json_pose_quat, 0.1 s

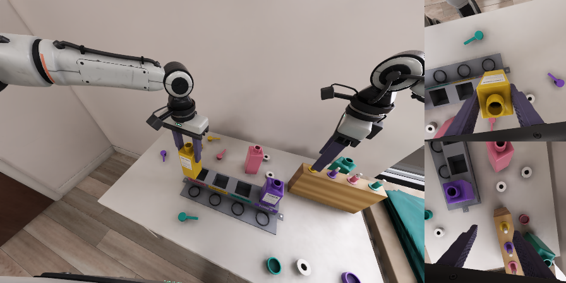R 458 -307 236, 0 1 -100, 80 -60 -1, 72. L 460 116 205, 0 0 -100, 36 93 1, 55. Base. Camera 151 8 587, 71 7 -71, 10 -100 0
{"right": {"position": [0.458, -0.307, 0.236], "rotation": [0.004, -0.896, -0.445, 0.000], "gripper": 0.072}, "left": {"position": [0.460, 0.116, 0.205], "rotation": [0.001, 0.183, 0.983, 0.003], "gripper": 0.055}, "base": [0.000, 0.000, 0.000]}

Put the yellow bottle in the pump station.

{"right": {"position": [0.480, -0.358, 0.238], "rotation": [0.000, -0.926, -0.377, 0.002]}, "left": {"position": [0.458, 0.060, 0.207], "rotation": [0.001, 0.161, 0.987, 0.003], "gripper": 0.051}}
